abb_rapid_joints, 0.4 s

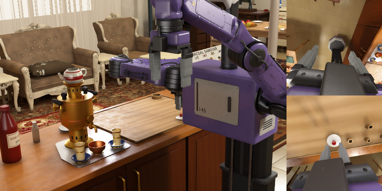R joints 103 70 -96 130 121 -99 -78, -183 -442 1006, 0 0 -100, -100 3 0, 28. L joints 139 -3 20 22 59 -161 83, 561 170 1409, 0 0 -100, 0 -100 0, 94. Torso joints 823. Base. Camera 1324 869 1684, -66 -69 -29, -72 70 -3
T_ROB_R: MoveAbsJ [103.3,69.9,-96.4,130.0,120.7,-98.9,-77.9], vmax, fine, tool0;
T_ROB_R: g_MoveTo 27.9;
T_ROB_L: MoveAbsJ [138.8,-3.1,20.3,21.8,59.4,-161.5,83.5], vmax, fine, tool0;
T_ROB_L: g_MoveTo 94.0;
Set_torso [823.4];
Set_base [0.0,0.0,0.0];

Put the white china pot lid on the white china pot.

T_ROB_R: MoveAbsJ [103.9,70.4,-93.8,129.8,121.3,-95.3,-79.9], vmax, fine, tool0;
T_ROB_L: MoveAbsJ [138.9,-3.1,20.3,22.0,59.3,-161.3,83.4], vmax, fine, tool0;
